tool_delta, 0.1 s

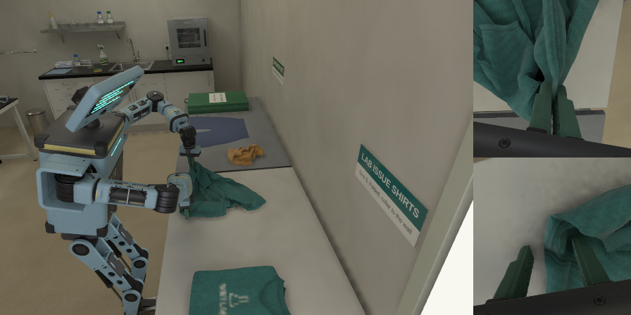R -287 1027 1208, 1 100 -1, -11 1 99, 46. L -284 897 1476, 0 100 0, -99 1 17, 4. Base. Camera 1042, -2 50 87, 100 3 0

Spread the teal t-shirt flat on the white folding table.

R500500504500500500500 L500500500500500500499 B500500500
